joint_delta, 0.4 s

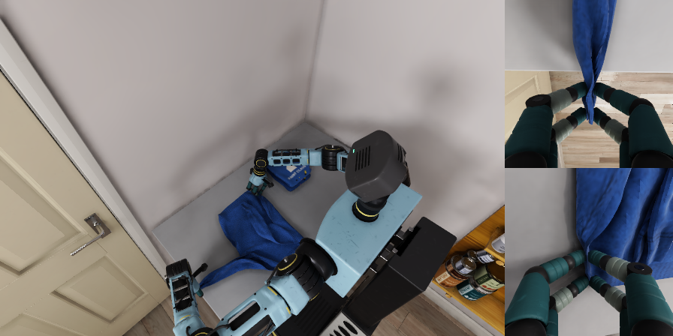R joints 59 16 -72 58 68 -74 -53, 553 -73 20, 0 17 -98, -1 98 17, 0, tips 18 -10 129, 19 6 127, -19 8 129, -19 -8 128. L joints 32 87 -60 106 79 -64 20, 370 443 52, 1 0 -100, -100 0 -1, 1, tips 18 11 129, 19 -7 128, -19 -8 129, -19 8 129. Torso joints 746. Base. Camera -25 480 1146, 48 -44 -76, -69 -72 -2

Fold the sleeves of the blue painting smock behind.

R517482484495481474525500t500516492i500478487m500474484r500525485 L500500500500500500501499t501482491i500525485m500525484r500475484 B500500500
